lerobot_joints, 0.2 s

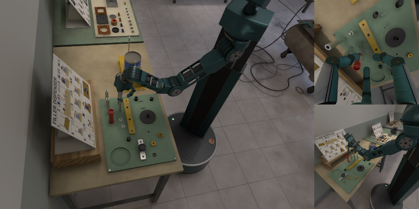R joints 41 42 86 -36 -105 -134, 425 -386 952, 0 0 -100, 25 97 0, 38, tips 0 -29 152, 23 13 151, -23 13 151. Torso joints 642. Base. Camera 1084 73 1974, -56 -22 -80, -51 85 13
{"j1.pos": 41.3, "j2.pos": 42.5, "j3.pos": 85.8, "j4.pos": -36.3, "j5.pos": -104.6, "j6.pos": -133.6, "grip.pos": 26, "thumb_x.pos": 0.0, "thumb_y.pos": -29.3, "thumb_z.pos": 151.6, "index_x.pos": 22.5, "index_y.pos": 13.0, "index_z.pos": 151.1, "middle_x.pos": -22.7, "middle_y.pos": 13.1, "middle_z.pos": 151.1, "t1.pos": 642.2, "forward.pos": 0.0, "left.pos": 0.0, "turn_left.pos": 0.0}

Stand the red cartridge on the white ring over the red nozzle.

{"j1.pos": 38.0, "j2.pos": 49.8, "j3.pos": 68.1, "j4.pos": -37.2, "j5.pos": -99.0, "j6.pos": -123.7, "grip.pos": 22, "thumb_x.pos": 0.0, "thumb_y.pos": -26.3, "thumb_z.pos": 150.5, "index_x.pos": 18.5, "index_y.pos": 11.0, "index_z.pos": 150.1, "middle_x.pos": -18.7, "middle_y.pos": 10.1, "middle_z.pos": 150.1, "t1.pos": 642.2, "forward.pos": 0.0, "left.pos": 0.0, "turn_left.pos": 0.0}
